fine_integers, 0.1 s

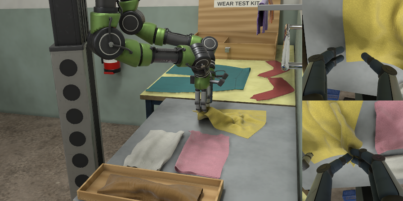R 364 -50 876, 0 0 -100, -34 -94 1, 0, tips 0 -9 143, 12 3 143, -12 2 145. L 410 104 847, 0 0 -100, -18 -98 0, 40, tips 0 29 146, 12 -28 147, -12 -28 147. Base. Camera 168 -1402 1405, 0 94 -34, 100 -2 -5
36443,-5000,87622,30885,-5463,-48,0,0,-908,14281,1151,322,14302,-1151,192,14540,41021,10391,84702,31275,-2766,9,4012,0,2935,14576,1152,-2786,14699,-1152,-2787,14660,0,0,0

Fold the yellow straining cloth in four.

36437,-4999,87637,30884,-5459,-42,0,0,676,13483,1151,-478,13903,-1151,-1312,13737,40448,9992,84334,31303,-2413,-8,4029,0,2947,14574,1152,-2799,14693,-1151,-2799,14654,1,2,1
